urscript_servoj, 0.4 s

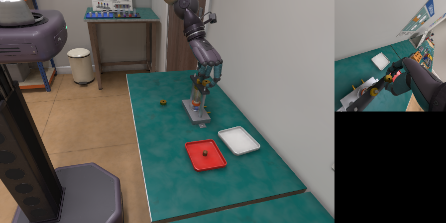R joints -36 68 -56 96 -141 -24 -139, 589 -116 166, 0 0 -100, 43 -90 0, 19, tips 15 28 124, 24 62 126, 6 63 125, -10 42 56, -22 42 51. Torso joints 820. Base. Camera 306 -677 485, 21 78 -59, 97 -23 5
servoj([-0.6271, 1.1843, -0.9818, 1.6731, -2.4615, -0.4106, -2.4254])
rq_move(206)
set_thumb([0.015, 0.028, 0.124])
set_index([0.024, 0.062, 0.126])
set_middle([0.006, 0.063, 0.125])
set_ring([-0.010, 0.042, 0.056])
set_little([-0.022, 0.042, 0.051])
set_torso([0.820])
set_base([0.000, 0.000, 0.0000])

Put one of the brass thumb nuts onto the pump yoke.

servoj([-0.6202, 1.1987, -0.9665, 1.6741, -2.4524, -0.3924, -2.4232])
rq_move(245)
set_thumb([0.017, 0.046, 0.118])
set_index([0.023, 0.053, 0.123])
set_middle([0.006, 0.055, 0.122])
set_ring([-0.011, 0.042, 0.056])
set_base([0.000, 0.000, -0.0002])
